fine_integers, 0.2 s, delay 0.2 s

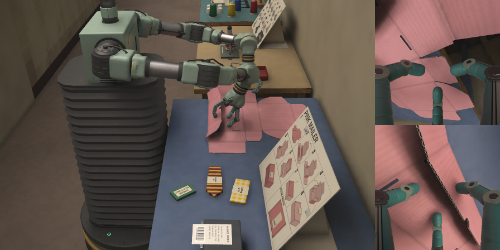R 478 -17 24, -39 0 -92, -46 86 19, 68, tips 0 -42 144, 36 21 144, -36 21 144. L 593 205 38, 0 -29 -96, -1 96 -29, 45, tips 0 31 132, 26 -15 133, -26 -15 133. Base. Camera 433 -1547 980, -7 84 -54, 100 6 -4
47825,-1702,2400,7168,-26517,-1413,6752,0,-4172,14407,3642,2066,14423,-3630,2051,14401,59301,20486,3763,-180,31048,-4617,4496,0,3100,13221,2624,-1520,13284,-2628,-1469,13260,0,0,0

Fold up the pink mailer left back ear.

47781,-1858,721,7094,-26563,-1403,6419,0,-4643,14560,1551,1514,14030,-4834,2050,14600,59369,17118,6913,-125,31314,-2580,4032,0,2354,12994,2638,-1559,13294,-2653,-1476,13272,3,-23,-3
